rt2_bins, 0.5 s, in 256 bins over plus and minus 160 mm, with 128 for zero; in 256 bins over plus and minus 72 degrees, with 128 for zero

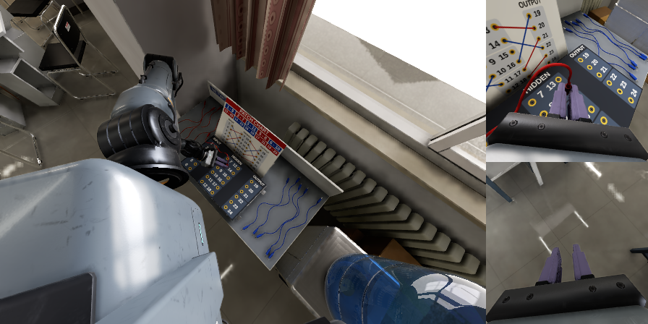R -278 33 820, -51 5 -86, -2 100 7, 24. L 166 372 924, 69 -37 -62, -45 -89 4, 10. Base. Head 74 69. Camera 175 54 1745, 10 35 -93, 96 -27 0

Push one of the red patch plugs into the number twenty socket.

0 128 128 128 128 128 128 190 179 46 117 128 119 121 255 128 128 128 128 128
